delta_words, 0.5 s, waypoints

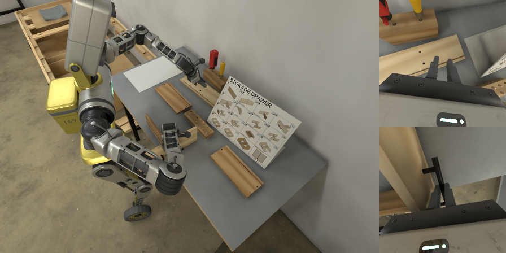R -89 945 529, 0 100 0, 55 0 -83, 11. L 84 867 968, 58 80 15, 19 4 -98, 20. Base. Camera 1001, 0 80 60, 100 0 0

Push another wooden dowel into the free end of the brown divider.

R tipaway 0 close 11 L left 37 down 32 near 189 tipnear 2 cw 31 tipleft 3 B500500500
